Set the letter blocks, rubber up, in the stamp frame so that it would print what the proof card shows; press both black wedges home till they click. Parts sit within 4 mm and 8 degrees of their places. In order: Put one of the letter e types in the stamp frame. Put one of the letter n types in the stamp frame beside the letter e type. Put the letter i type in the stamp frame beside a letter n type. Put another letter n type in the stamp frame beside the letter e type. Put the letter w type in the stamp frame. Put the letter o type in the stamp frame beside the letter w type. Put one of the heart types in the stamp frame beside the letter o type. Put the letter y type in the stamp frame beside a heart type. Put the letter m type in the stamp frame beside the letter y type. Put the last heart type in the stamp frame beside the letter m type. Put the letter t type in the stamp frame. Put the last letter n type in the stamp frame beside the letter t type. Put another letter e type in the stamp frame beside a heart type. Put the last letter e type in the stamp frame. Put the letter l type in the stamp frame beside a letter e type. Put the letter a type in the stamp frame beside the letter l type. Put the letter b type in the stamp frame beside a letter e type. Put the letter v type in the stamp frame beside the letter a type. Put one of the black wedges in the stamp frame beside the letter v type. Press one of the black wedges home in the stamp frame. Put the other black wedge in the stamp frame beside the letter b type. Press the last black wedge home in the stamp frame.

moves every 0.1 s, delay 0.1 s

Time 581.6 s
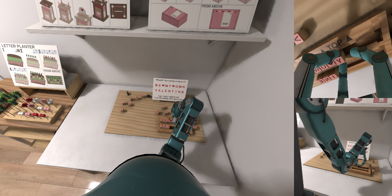C550 R549668340499600494543495410025t500482653i522513652m483510653e525640279

hold
hold
Rt500497500m498501500
R500500499t500496499m497502500
Rm496502500
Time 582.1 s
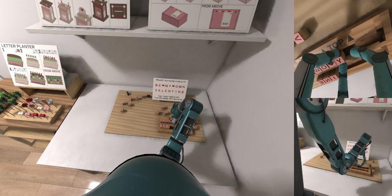C550 R549668340499600495543496410027t500481653i522513652m482510653e525640278

Rt500496499
Rt500497500m499500500
hold
Rm501500499
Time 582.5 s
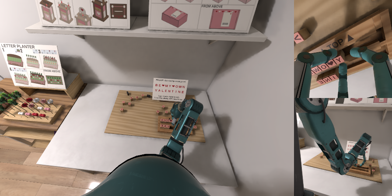C550 R549668340499600495543496410032t500476652i522513652m480512652e525640278

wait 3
R500492500
R497483503
R483480514501497500500
R466483527501493500500
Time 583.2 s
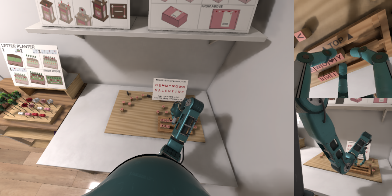C550 R547664341499600495543496410032t500476652i522513652m480512652e525639281

R456488534500492501500
R453492537500493501500
R452495536500494501500
R452496535500495501500
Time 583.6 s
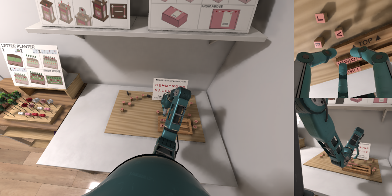C550 R529659356499600495553496415032t500476652i522513652m480512652e518634291

R451497535500495501500
R451498535500496501500
R451498534500498500500
R451498534500499500500
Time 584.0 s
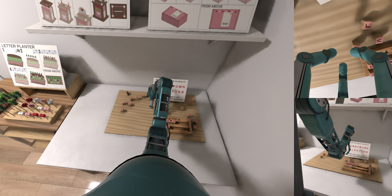C550 R507658371498600494558496419032t500476652i522513652m480512652e509626302

R450499533501499500500
R450500533502500500500
R450501532503501500500
R450502530504501499500
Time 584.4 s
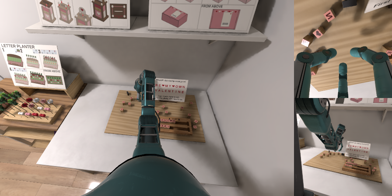C550 R483658387499600494559496419032t500476652i522513652m480512652e498616312

R455505527505501499500
R463508522505501500500
R479510513504501500500
R493509505
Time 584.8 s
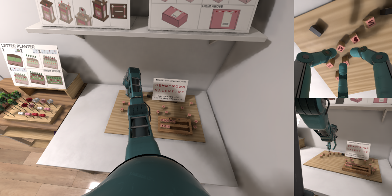C550 R467661396500600499558499418032t500476652i522513652m480512652e489606317

R501506501
hold
R501501500
hold
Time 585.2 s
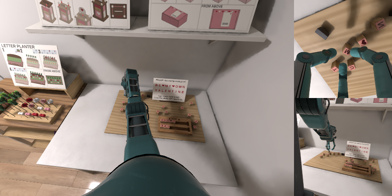C550 R467662396500600500557500418032t500476652i522513652m480512652e489607317

R501502500i498499500
R501508499t500502499i496498498m504498498
R501515499500501500500t500500501i498499500m499500500
R501518499t500502500i497498499m504498499
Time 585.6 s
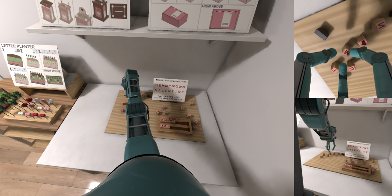C550 R468666396500600500557500418028t500477652i520511651m482511651e489607316

R500516500t500505498i493496497m507496497
R500512500t500499500i501500501m498501501
R500507501t500498501
R500504500
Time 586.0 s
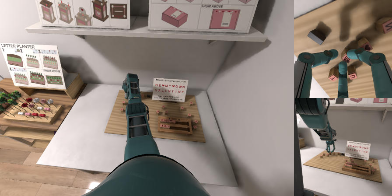C550 R468671396500600500557500418026t500478652i519511652m482510652e489606317

hold
hold
Ri496498500m503498500
hold
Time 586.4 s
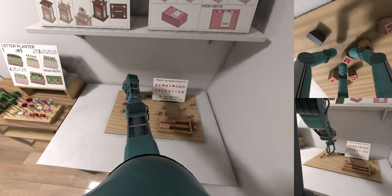C550 R468672396500600500557500418030t500477653i520512653m480512653e489607317

Ri496498500m504498500
Rm503498500
Ri497498500m504498500
Ri496497498m504497499
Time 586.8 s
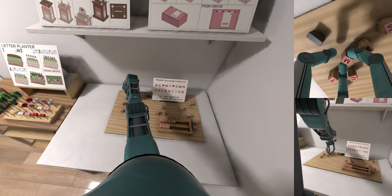C550 R468672396500600500557500418025t500477653i517510653m483510653e489607317

Ri494497498m505497499
Ri494497497m506497498
Ri494496497m506496497
Rm505497497
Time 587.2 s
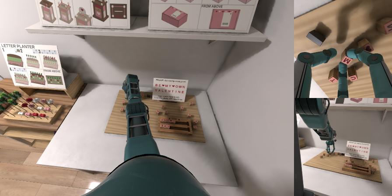C550 R468672396500600500557500418024t500477653i516509653m484509653e489607317

hold
hold
R500491500
R501480500500499500500
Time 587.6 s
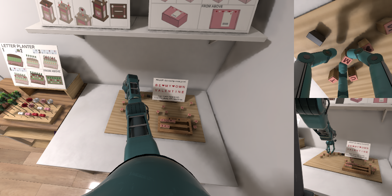C550 R468670396500600500557500418024t500477653i516509653m483510653e489607316

R504465501499494499500
R509455502499487498500
R518452505500473496500
R526457506502460494500
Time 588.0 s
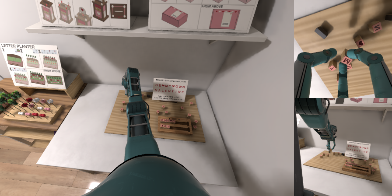C550 R470656397502600500568499427024t500477653i516509653m483510653e491602320

R529465507504453491500
R528474508506451489500
R526479509508451488500
R525482509510452487500
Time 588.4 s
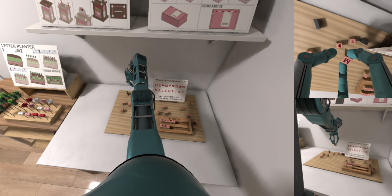C550 R483642400513598513598489487024t500477653i516509653m483510653e497588325

R524485510510453486500
R524487511510453484500
R523489511509454483500
R523490511509454482500
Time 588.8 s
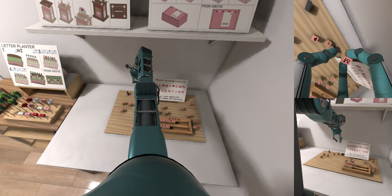C550 R493636406515591539580465549024t500477653i516509653m483510653e500584326

R523491510507454481500
R522492509506454480500
R521492508504455480500
R522492505501455478500
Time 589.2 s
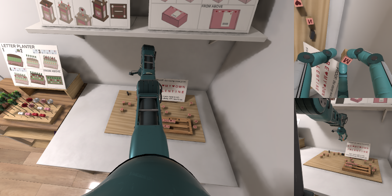C550 R503632410506582556520444580024t500477653i516509653m483510653e503582327

R522491501498455477500
R522492495494456477500
R524494488490458478500
R526497480487460479500
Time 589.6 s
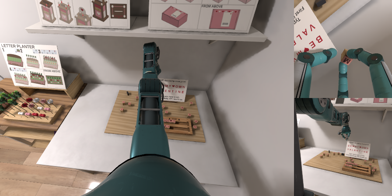C550 R514628409496586550442457569024t500477653i516509653m483510653e504581327

R528503471483463482500
R530508464480465485500
R533513459480468488500
R534517454480472490500
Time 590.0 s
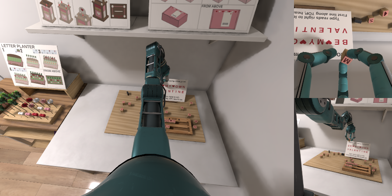C550 R526630396497596527409486540024t500477653i516509653m483510653e508593323

R534520451482477492500
R533521450485481494500
R532522449489485496500
R531522449492489497500
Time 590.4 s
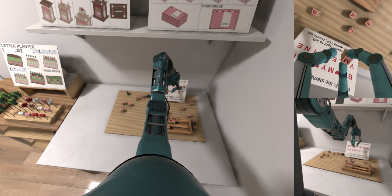C550 R540639374502600503401502510024t500477653i516509653m483510653e513612313

R529523448494493498500
R527525448495497498500
R523528449496502500500
R518530453496506502500
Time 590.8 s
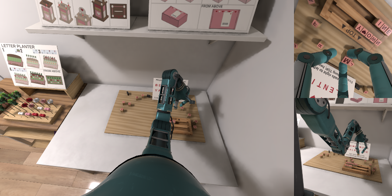C550 R553649351505600495400505502024t500477653i516509653m483510653e518629298

R509531468497506503500
R501530486498505502500
R498522496
R498514500
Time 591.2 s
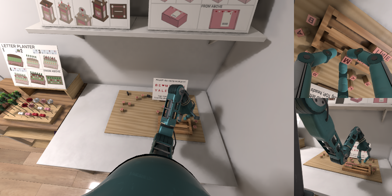C550 R556662340501600492400502509024t500477653i516509653m483510653e518635290

hold
R499501500
hold
hold
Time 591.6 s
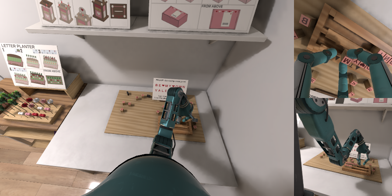C550 R555664340501600492400502509024t500477653i516509653m483510653e518635290

hold
R499502501499501501500
R499503501498502501500
R499503501
R500503501
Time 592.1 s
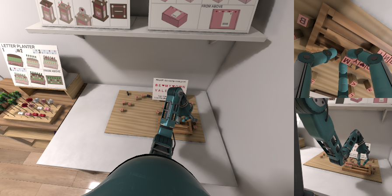C550 R555665340500599490401501511024t500477653i516509653m483510653e518635291

R500503500
R500502500502500500500
R499503499505500500500
R499504497507500499500
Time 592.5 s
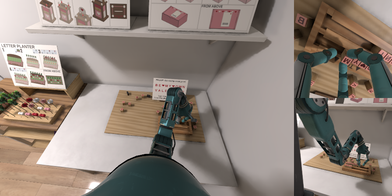C550 R555666340500600492401501511024t500477653i516509653m483510653e517636289

R498504497507500499500
R497504498506500500500
R498504499504500500500
R499502499
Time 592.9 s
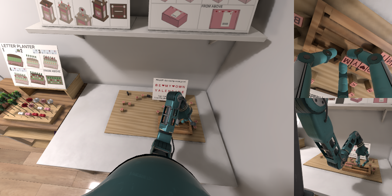C550 R554668340501600502401501511024t500477653i516509653m483510653e516639284

hold
hold
Ri502501500m498501500
Ri503502499m497502499
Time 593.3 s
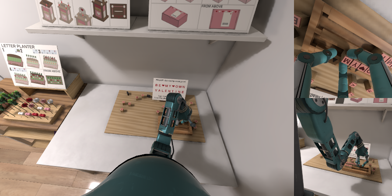C550 R554669339501600502401501511025t500477653i516509653m483510653e516639284

hold
Ri503502500m497502500
hold
Rm499501501
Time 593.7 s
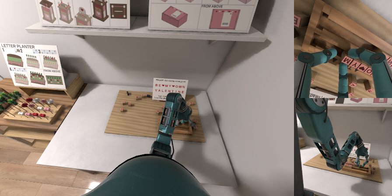C550 R554669339501600502401501511031t500477653i520512653m479512653e516639284

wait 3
Rm501500499
hold
hold
R500491501
R497482503499499500500
R481481515498493501500
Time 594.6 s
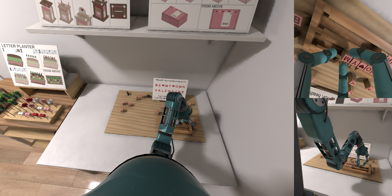C550 R553665340501600501401501511030t500477653i520512653m480512652e516638286

R464484528498487501500
R454488536498484501500
R451492538498483501500
R451495537499482501500
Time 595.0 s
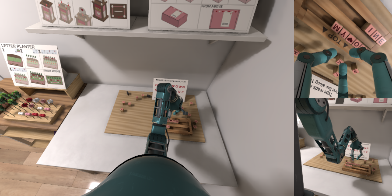C550 R536659354500600498401500489030t500477653i520512653m480512652e510633295

R451497536500482501500
R450497537501483500500
R450498537502483500500
R449499536503483500500
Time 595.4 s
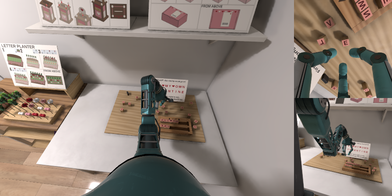C550 R511658372501600498408500460030t500477653i520512653m480512652e499626303

R449499535504484500500
R450500534506484500500
R451502534507484501500
R454505531508486502500
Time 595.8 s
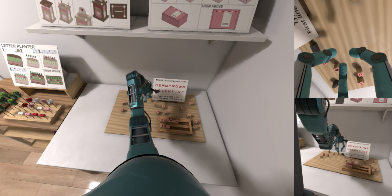C550 R492659385500600505419503442030t500477653i520512653m480512652e489618309

R461508526508489502500
R478510515505494502500
R493510506
R501507501
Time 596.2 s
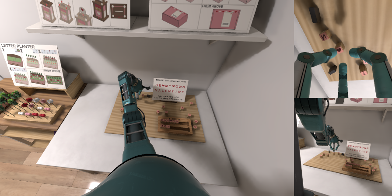C550 R481663392497599511425505434030t500477653i520512653m480512652e485615310

R502503500501500500500
hold
hold
R500508501t500498500i502501500m498501500
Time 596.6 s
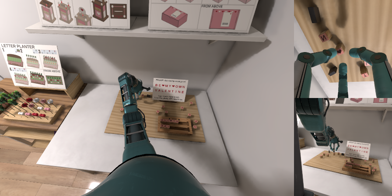C550 R481663392497599512425506434030t500477653i520512653m480512652e485616310

R500516502
R500518502
R500515501
R500511500
